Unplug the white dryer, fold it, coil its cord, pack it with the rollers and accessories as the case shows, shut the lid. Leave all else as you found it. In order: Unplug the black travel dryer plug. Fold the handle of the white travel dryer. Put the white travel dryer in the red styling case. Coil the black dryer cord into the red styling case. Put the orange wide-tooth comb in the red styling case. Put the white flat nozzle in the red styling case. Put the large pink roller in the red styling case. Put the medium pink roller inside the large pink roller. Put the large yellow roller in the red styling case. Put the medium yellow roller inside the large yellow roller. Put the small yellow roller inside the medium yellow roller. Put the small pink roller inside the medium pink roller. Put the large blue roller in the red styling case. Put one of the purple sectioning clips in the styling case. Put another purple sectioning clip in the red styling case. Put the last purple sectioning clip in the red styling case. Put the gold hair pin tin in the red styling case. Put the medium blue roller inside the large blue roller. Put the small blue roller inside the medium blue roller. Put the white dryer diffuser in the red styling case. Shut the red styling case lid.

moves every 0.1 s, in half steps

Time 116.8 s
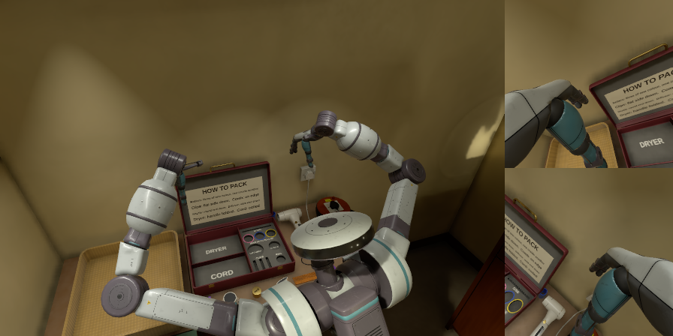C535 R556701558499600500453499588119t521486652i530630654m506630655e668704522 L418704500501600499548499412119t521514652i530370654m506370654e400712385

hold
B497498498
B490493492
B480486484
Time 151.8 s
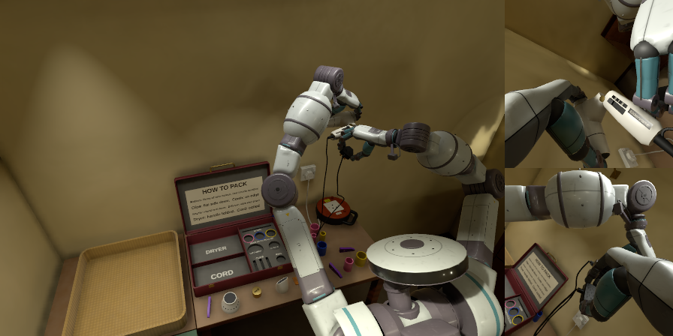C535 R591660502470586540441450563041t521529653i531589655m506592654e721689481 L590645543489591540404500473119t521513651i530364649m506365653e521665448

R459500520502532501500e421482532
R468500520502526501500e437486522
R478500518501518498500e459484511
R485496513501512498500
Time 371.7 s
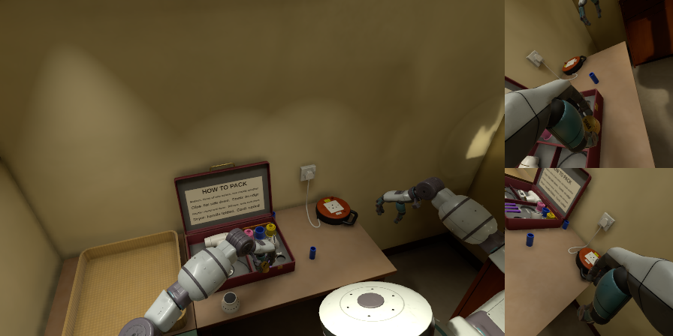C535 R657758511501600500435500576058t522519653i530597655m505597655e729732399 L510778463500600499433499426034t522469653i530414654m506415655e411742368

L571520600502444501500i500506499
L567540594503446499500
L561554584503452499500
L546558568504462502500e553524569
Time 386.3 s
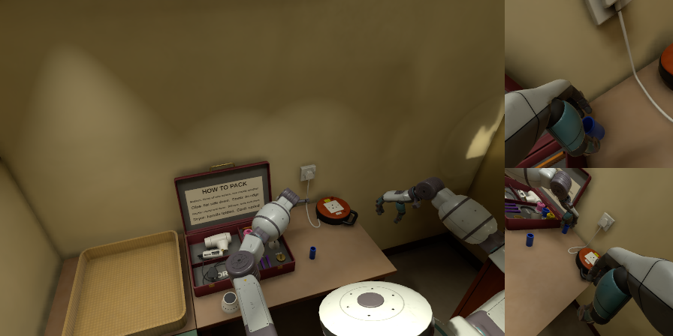C535 R657757511501600500435500576058t522519653i530597655m505597655e729732399 L536797558500600500526500404057t521481653i530404655m506404655e486746431

L500502500
L500504500
hold
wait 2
Lt500496500i500505500m500504500
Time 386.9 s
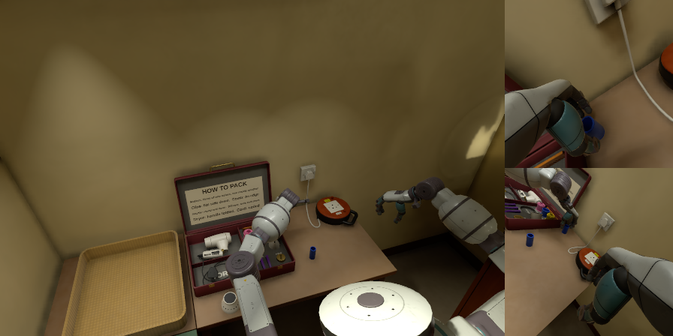C535 R657757511501600500435500576058t522519653i530597655m505597655e729732399 L536798558500600500526500404057t521481653i530404655m506404655e486747431

Lt500494500i500506500m500505500
Li500506500m500505500
Lt500495500i500507500m500505500
Lt500496500i500507500m500505500
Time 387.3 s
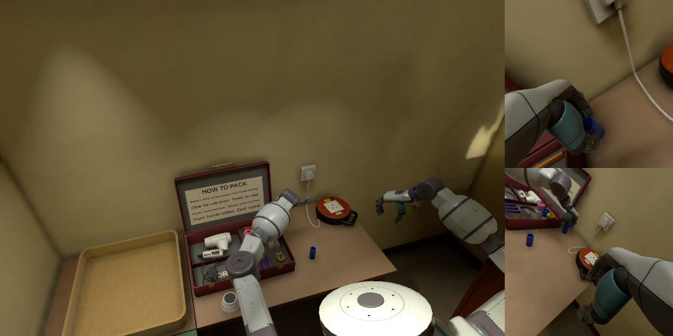C535 R657757511501600500435500576058t522519653i530597655m505597655e729732399 L536798558500600500526500404045t521475653i530411655m506409655e486747431

Lt500496500i500507500m500505500
Lt500495500i500507500m500505500
Lt500495500i500507500m500505500
Lt500495500i500507500m500505500
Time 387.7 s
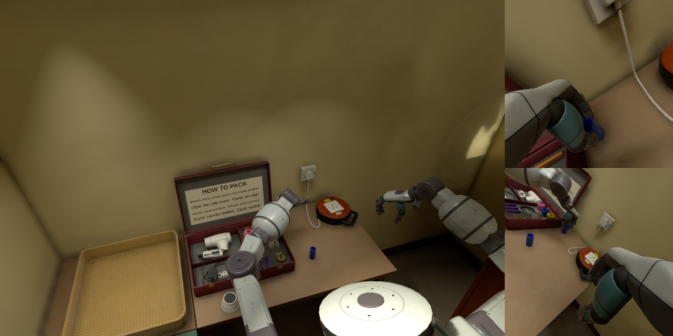C535 R657757511501600500435500576058t522519653i530597655m505597655e729732399 L536798558500600500526500404033t521471654i530419655m506416655e486747431

Lt500500499i500502499m500505500
Lt500497499i499504499m500501500
L500500500t501492498i499506498
Lt501487498i499508498m500501499
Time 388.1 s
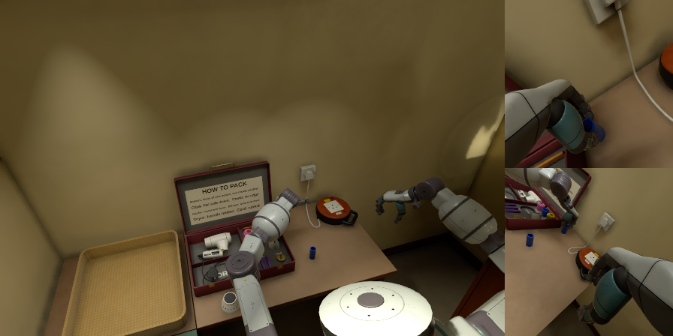C535 R657758511501600500435500576058t522519653i530597655m505597655e729732399 L536798558500600500526500404031t521471653i530421655m506418655e486747431

Li500508498
L502486496m500503499
L503460490
L504434475
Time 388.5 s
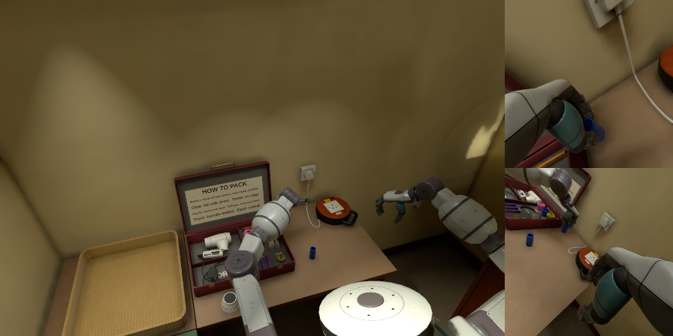C535 R657758512501600500435500576058t522519653i530597655m505597655e729732399 L537794557500600500526500404030t521469653i530421655m505417655e485745431

L506418452500498500500t501489498i499509498e456460489
L501412427498494499500t501488498e438458480
L488418407498494499500e423466470
L456436409498494499500i500509497e412476461
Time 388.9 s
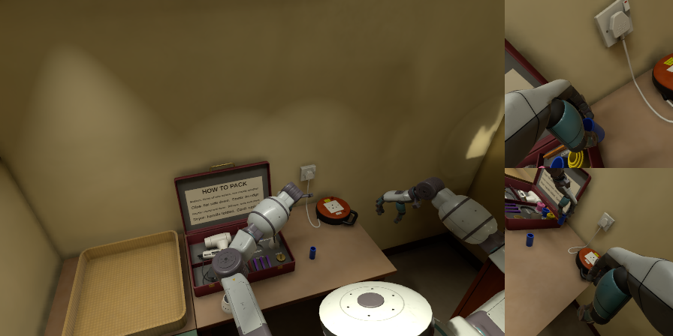C535 R657758511500600500435500576058t522519653i530597655m505597655e729732399 L536777543500600501529501404030t521469653i530421655m505417655e472738427

L416460427e404488450
L387480448e405498444
L379494464e417500447
L398506476
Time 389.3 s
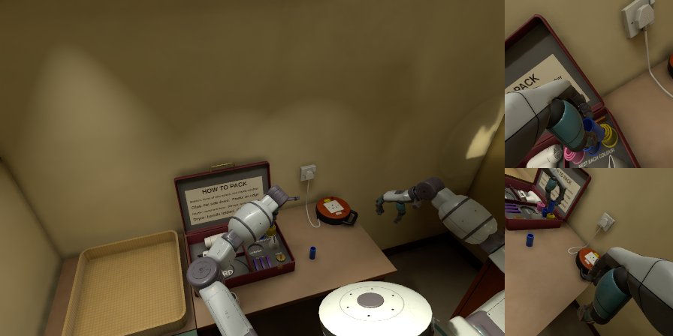C535 R656757511500600500435500576058t522519653i530597655m505597655e729732399 L515771531500600500531501405029t521469653i530422655m505417655e452737416

L428518484
L458520490497500501500
hold
hold
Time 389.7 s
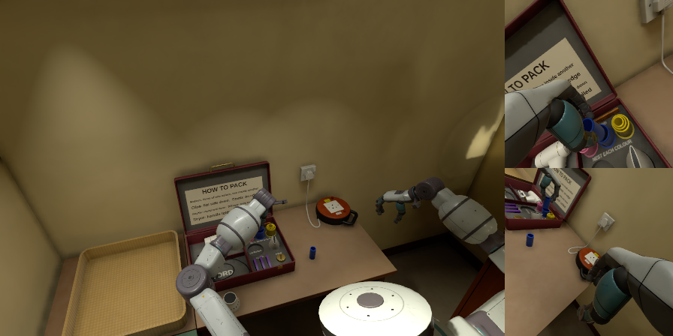C535 R657757511501600500435500576058t522519653i530597655m505597655e729732399 L505774528500600499531499405029t521469653i530422655m505417655e446739411

hold
L500500500
hold
L499504502
L500508504502500501500
